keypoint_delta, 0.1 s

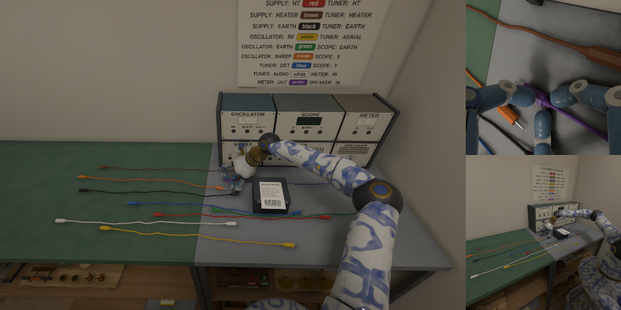R -12 613 594, -52 84 15, 81 55 -22, 18, tips 0 -17 133, 15 8 132, -15 8 131. Base. Head 1 39. Camera 619, 0 63 78, 100 0 0

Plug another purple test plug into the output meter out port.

R506489492495498500502503499t500500499i501502501m498503502 B500500500 E500501
